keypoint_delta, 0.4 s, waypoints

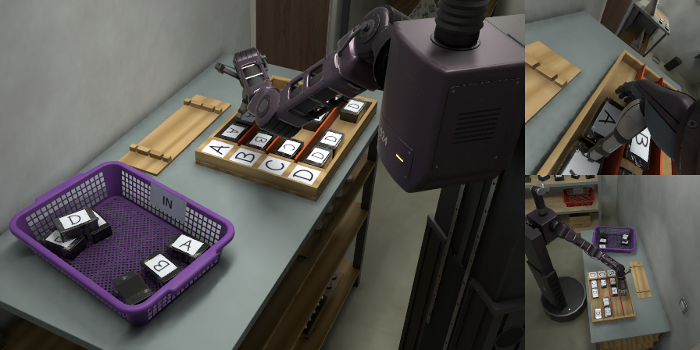R -31 866 1415, -20 98 -5, 46 14 88, 81, tips 13 -18 100, 18 97 100, 4 95 102, -10 94 100, -23 92 82. Base. Camera 924, 0 61 79, 100 -1 0

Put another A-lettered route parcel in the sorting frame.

R502480501501499498499499499t499502500i500497502m500500500r500500500l500500500 B500500500
